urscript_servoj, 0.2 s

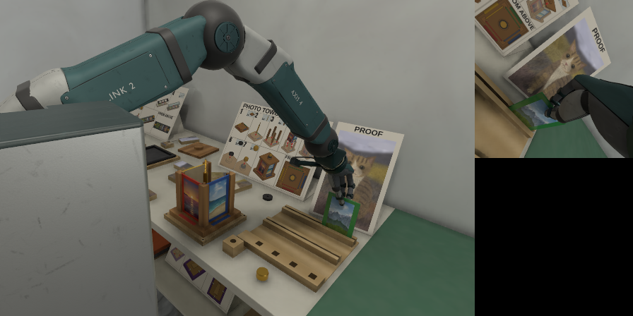R joints 97 57 76 4 -21, -30 -718 121, -23 -11 -97, 16 -98 8, 0, tips 15 40 125, 21 54 125, 4 54 126. Torso joints 745. Base. Camera -378 -20 535, 70 -60 -39, -64 -77 5
servoj([1.6978, 0.9870, 1.3273, 0.0686, -0.3610])
rq_move(255)
set_thumb([0.015, 0.040, 0.125])
set_index([0.021, 0.054, 0.125])
set_middle([0.004, 0.054, 0.126])
set_torso([0.745])
set_base([0.000, 0.000, 0.0000])

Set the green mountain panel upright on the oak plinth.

servoj([1.6969, 0.9479, 1.3354, 0.1051, -0.3494])
set_thumb([0.017, 0.058, 0.118])
set_index([0.020, 0.045, 0.122])
set_middle([0.004, 0.047, 0.123])
